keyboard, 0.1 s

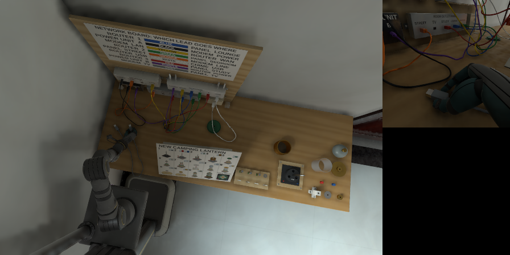R -350 1344 249, -20 73 65, 96 0 29, 8, tips 13 24 105, 13 54 106, 5 37 62. Base. Camera 1356, 1 98 19, 100 -1 0

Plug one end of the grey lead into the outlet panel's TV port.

> x8 thumb 1 2 0 index 1 -2 0
